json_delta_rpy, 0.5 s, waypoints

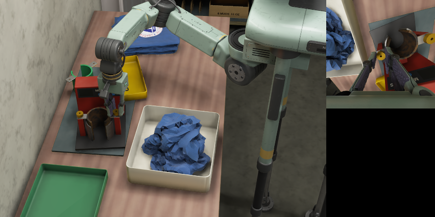R 602 247 130, 0 0 -100, 100 -1 0, 21. Base. Camera 31 1442 1354, 24 -69 -68, -95 -30 -2

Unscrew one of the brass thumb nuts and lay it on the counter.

{"arm": {"position": {"x": 1.1, "y": -0.1, "z": 0.0}, "rotation": {"roll": 0.0, "pitch": -0.1, "yaw": 68.1}, "grip": 0.15}}
